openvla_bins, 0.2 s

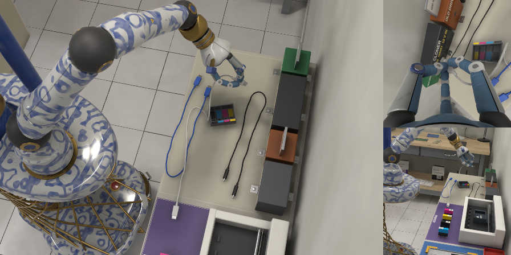R 134 -138 1325, 62 62 48, -60 0 80, 5, tips 0 -6 141, 13 2 144, -13 2 144. Base. Camera 1303, -4 -43 -90

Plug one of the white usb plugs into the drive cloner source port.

152 110 147 127 115 102 0 128 127 129 128 128 128 128 128 128 128 128 128
